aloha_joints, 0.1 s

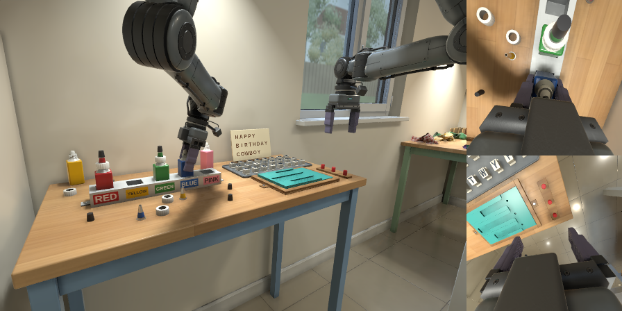R joints -38 -1 1 131 -2 -93 0, 219 -250 180, 0 0 -100, 0 -100 0, 94. L joints -16 23 -30 101 43 -89 94, 267 297 70, -8 29 -95, 97 23 -1, 43. Torso joints 692. Base. Camera -459 378 269, 93 -31 -22, -31 -95 2
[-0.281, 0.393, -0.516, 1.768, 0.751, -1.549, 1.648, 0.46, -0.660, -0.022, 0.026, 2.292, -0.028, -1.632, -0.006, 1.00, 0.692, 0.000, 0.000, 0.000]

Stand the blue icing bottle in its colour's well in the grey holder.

[-0.291, 0.375, -0.499, 1.760, 0.747, -1.520, 1.637, 0.37, -0.659, -0.023, 0.027, 2.292, -0.028, -1.632, -0.008, 1.00, 0.692, 0.000, 0.000, 0.000]
